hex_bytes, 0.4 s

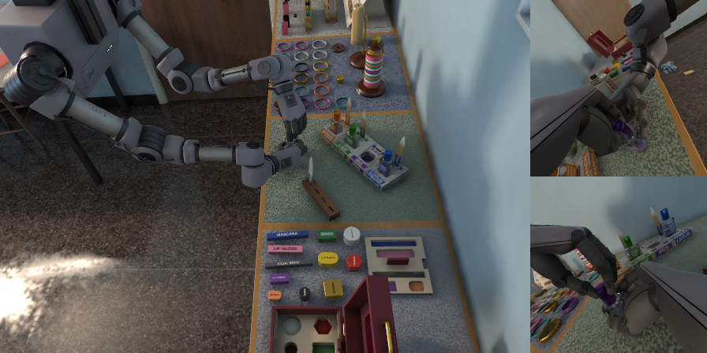R -27 1045 1008, 4 42 91, 100 -1 -4, 31, tips 14 24 124, 23 70 125, 5 71 125, -11 40 59, -27 37 54. L -26 1001 1015, 2 100 -8, -32 8 95, 11, tips 13 -34 123, 22 -62 126, 5 -58 126, -11 -53 122, -30 -54 110. Base. Camera 1083, -8 77 64, 99 11 0

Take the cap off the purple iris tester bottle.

800800800800800800D4C8007CA82E80682380E80081E8137FF80A7EF7FF8077ED8017ED72E800800800FFC80C7FA80680080D7F9800800800800800800800800800800800800
